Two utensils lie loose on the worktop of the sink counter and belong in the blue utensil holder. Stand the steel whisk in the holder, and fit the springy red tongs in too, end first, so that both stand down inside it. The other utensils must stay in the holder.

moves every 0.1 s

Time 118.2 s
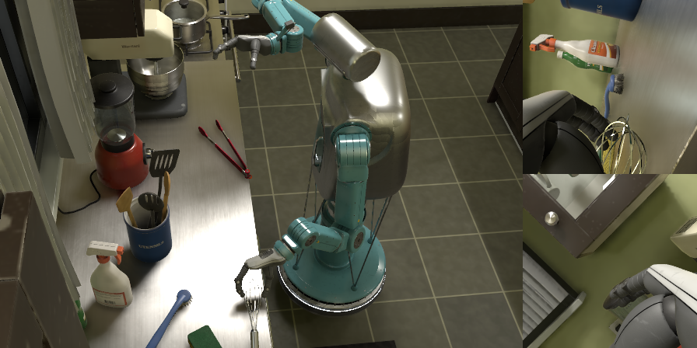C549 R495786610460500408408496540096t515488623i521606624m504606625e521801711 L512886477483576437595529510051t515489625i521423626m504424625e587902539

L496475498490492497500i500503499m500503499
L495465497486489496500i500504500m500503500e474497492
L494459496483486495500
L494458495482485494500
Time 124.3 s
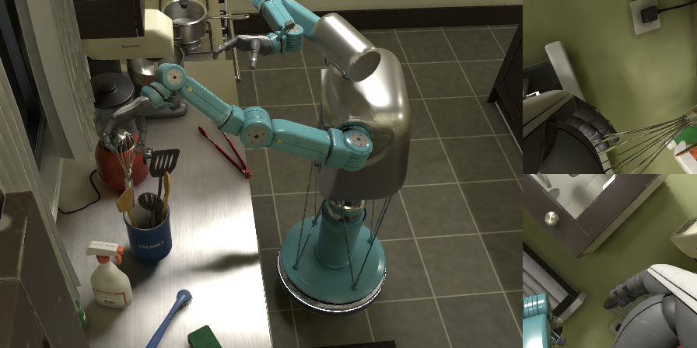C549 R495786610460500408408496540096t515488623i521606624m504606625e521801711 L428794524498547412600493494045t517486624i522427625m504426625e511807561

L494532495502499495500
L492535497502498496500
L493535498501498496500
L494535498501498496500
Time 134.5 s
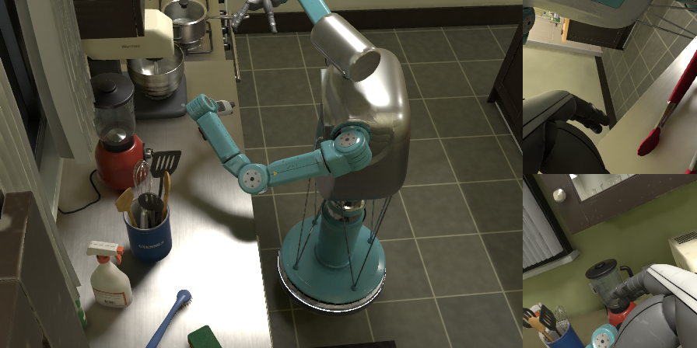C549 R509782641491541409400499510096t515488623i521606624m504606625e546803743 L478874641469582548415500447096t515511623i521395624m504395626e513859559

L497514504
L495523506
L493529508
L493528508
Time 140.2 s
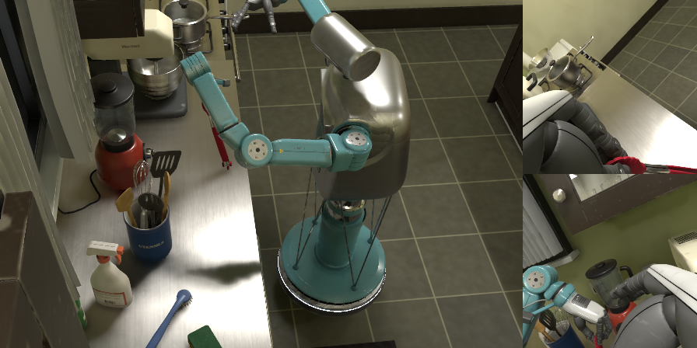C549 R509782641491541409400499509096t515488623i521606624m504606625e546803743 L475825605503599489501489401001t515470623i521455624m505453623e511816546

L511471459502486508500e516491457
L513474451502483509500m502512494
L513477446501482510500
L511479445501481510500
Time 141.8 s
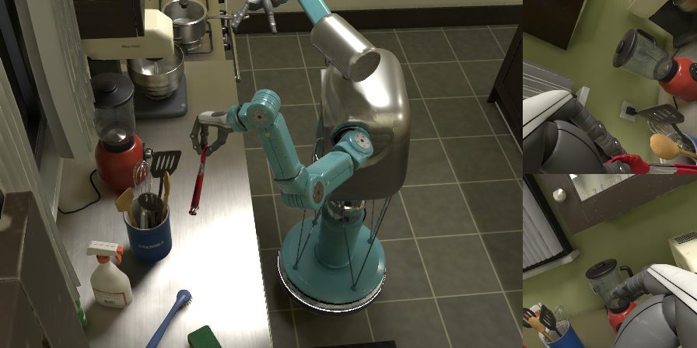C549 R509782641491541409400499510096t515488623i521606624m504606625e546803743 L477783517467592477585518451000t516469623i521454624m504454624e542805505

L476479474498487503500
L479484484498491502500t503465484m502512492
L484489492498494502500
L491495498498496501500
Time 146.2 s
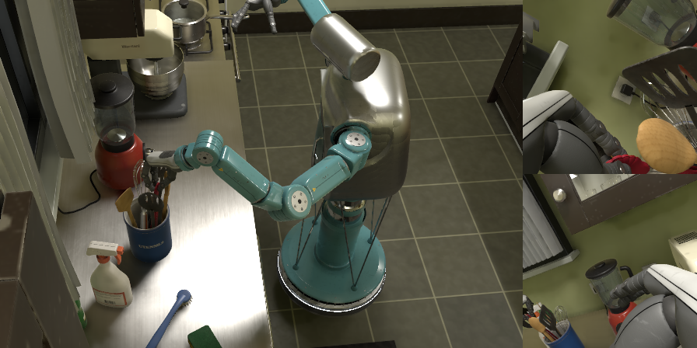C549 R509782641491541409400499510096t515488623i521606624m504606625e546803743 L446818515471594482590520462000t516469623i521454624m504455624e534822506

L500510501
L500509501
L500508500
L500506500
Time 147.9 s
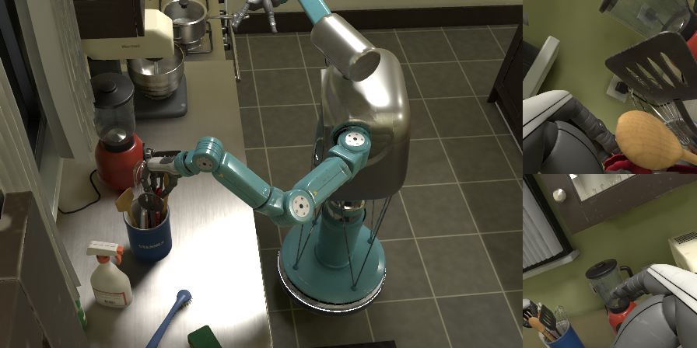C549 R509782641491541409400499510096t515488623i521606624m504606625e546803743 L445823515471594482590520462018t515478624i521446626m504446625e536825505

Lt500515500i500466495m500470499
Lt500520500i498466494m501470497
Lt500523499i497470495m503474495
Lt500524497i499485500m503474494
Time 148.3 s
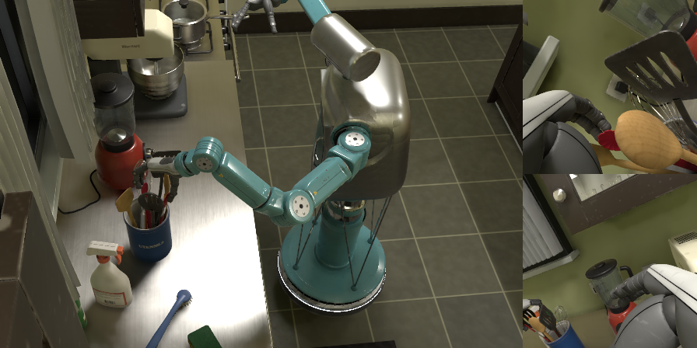C549 R509782641491541409400499510096t515488623i521606624m504606625e546803743 L445823515472594482590520462081t515503624i519405620m505408622e536825505

Lt502524494i501492504m502476494
Lt500507499i502500505m499494502
Lt500495503i501501504m498505506
Lt499488505m498511507
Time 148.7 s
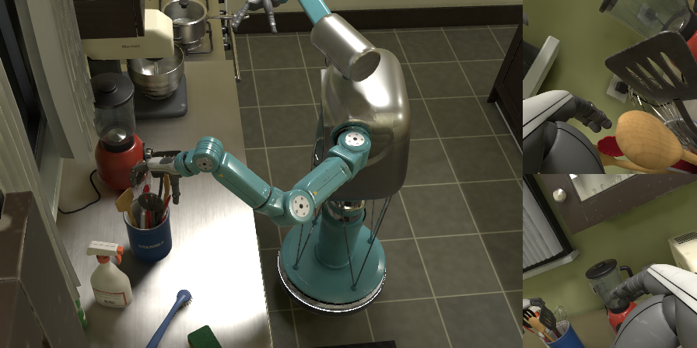C549 R509782641491541409400499510096t515488623i521606624m504606625e546803743 L445823515471594482590520462096t515514622i521402625m505397624e536825505

Lt500490503m499507503
Lt500493501
hold
hold
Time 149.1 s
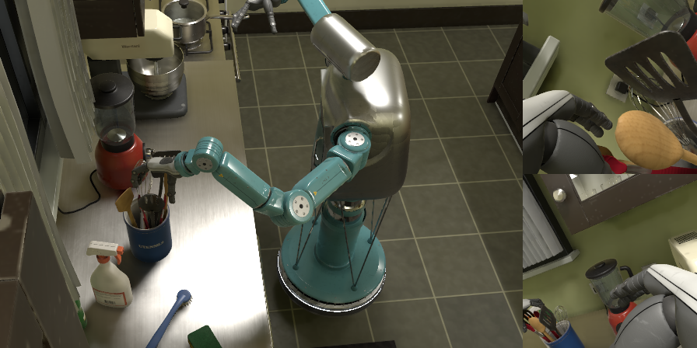C549 R509782641491541409400499510096t515488623i521606624m504606625e546803743 L445823515471594482590520462087t515505625i521403626m504402625e536825505

Lt500498500
hold
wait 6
L500497500
L500494500
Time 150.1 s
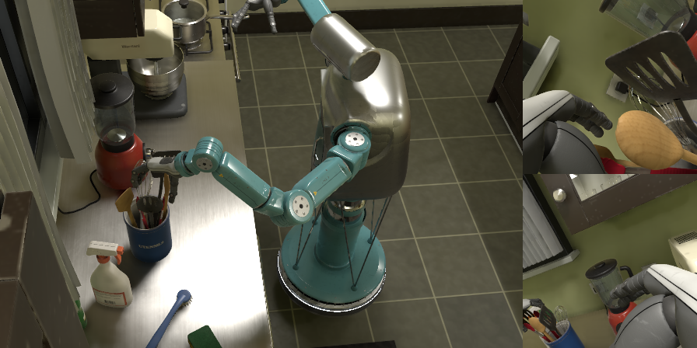C549 R509782641491541409400499510096t515488623i521606624m504606625e546803743 L445822515471594482590520462086t515504625i521403626m504402625e536825505

L500489500
L500483500
L501478500
L502474499
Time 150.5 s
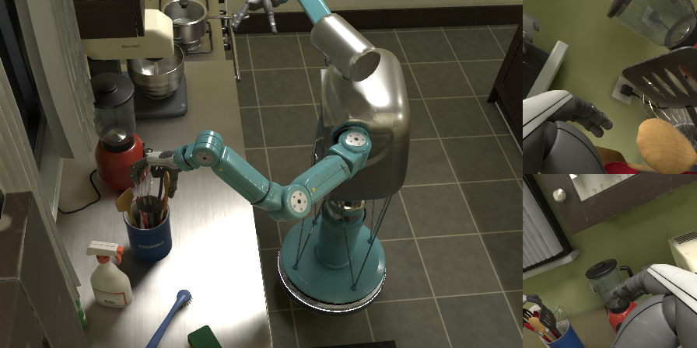C549 R509782641491541409400499510096t515488623i521606624m504606625e546803743 L445816515471594482590520462086t515504625i521403626m504402625e534821507

L504470498e496480508
L508466497e500477508
L516464493
L523465490
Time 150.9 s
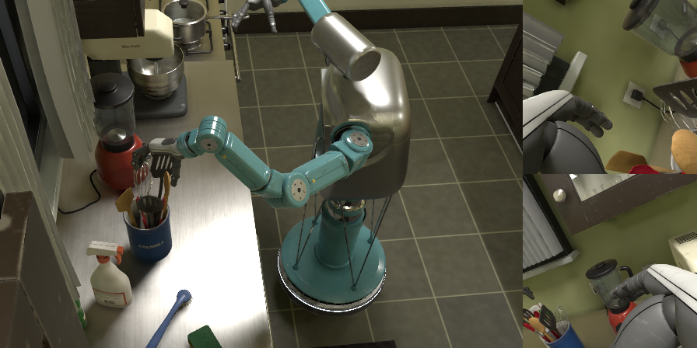C549 R509782641491541409400499510096t515488623i521606624m504606625e546803743 L449802514471594482590520462086t515504625i521403626m504402625e533812510

L529468487
L532471486
L527478488
L519486492
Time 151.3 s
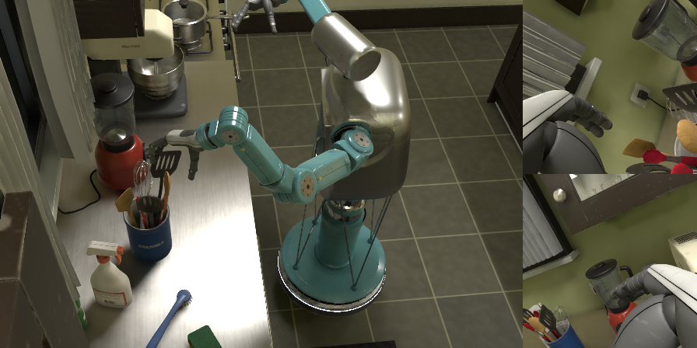C549 R509782641491541409400499510096t515488623i521606624m504606625e546803743 L461790508471594482590520462086t515504625i521403626m504402625e537806509

L509494496
hold
L500499500
hold
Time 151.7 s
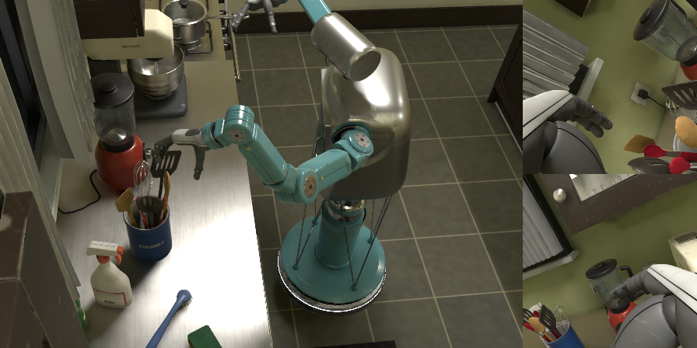C549 R509782641491541409400499509096t515488623i521606624m504606625e546803743 L464788507471594482590520462086t515504625i521403626m504402625e538805508

hold
hold
hold
hold
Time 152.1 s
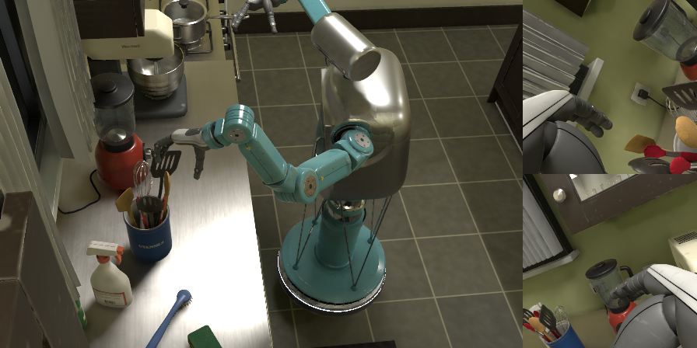C549 R509782641491541409400499510096t515488623i521606624m504606625e546803743 L464788507471594482590520462086t515504625i521403626m504402625e538805508

hold
hold
hold
hold
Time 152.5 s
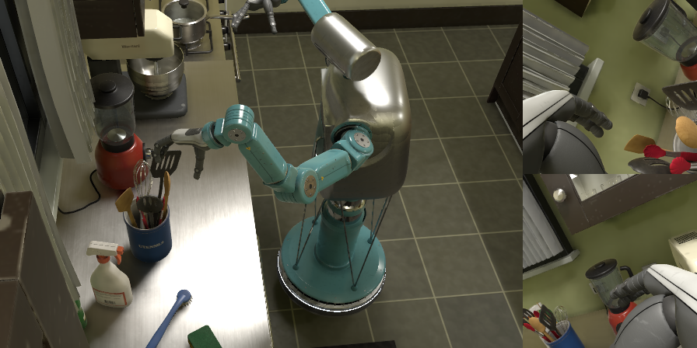C549 R509782641491541409400499510096t515488623i521606624m504606625e546803743 L464788507471594482590520462086t515504625i521403626m504402625e538805508

done
